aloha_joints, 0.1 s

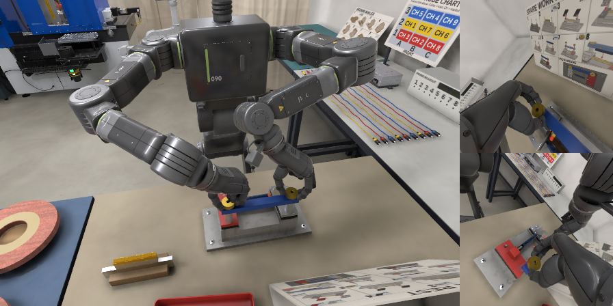R joints 85 28 -84 70 119 -79 -72, 499 -78 160, -1 0 -100, -35 93 0, 24, tips 13 27 124, 24 66 125, 6 66 125, -10 43 56, -22 42 51. L joints 98 12 -104 86 74 -107 139, 499 84 160, 0 1 -100, -39 -92 -1, 24, tips 15 -27 124, 24 -66 125, 6 -66 125, -10 -43 56, -22 -42 51. Torso joints 375. Base. Camera 895 -127 638, -77 11 -63, 17 98 -3
[1.707, 0.205, -1.814, 1.506, 1.294, -1.865, 2.420, 0.25, 0.015, -0.027, 0.124, 0.024, -0.066, 0.125, 0.006, -0.066, 0.125, -0.010, -0.043, 0.056, -0.022, -0.042, 0.051, 1.478, 0.481, -1.465, 1.220, 2.080, -1.376, -1.252, 0.25, 0.013, 0.027, 0.124, 0.024, 0.066, 0.125, 0.006, 0.066, 0.125, -0.010, 0.043, 0.056, -0.022, 0.042, 0.051, 0.375, 0.000, 0.000, 0.000]

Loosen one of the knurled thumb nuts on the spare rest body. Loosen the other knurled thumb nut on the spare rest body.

[1.726, 0.169, -1.852, 1.438, 1.384, -1.868, 2.515, 0.12, 0.015, -0.026, 0.124, 0.025, -0.066, 0.125, 0.007, -0.066, 0.125, -0.011, -0.043, 0.056, -0.022, -0.042, 0.050, 1.478, 0.428, -1.461, 1.137, 2.099, -1.475, -1.392, 0.12, 0.013, 0.026, 0.124, 0.024, 0.067, 0.125, 0.006, 0.067, 0.125, -0.011, 0.043, 0.056, -0.021, 0.041, 0.052, 0.377, 0.000, 0.000, 0.000]
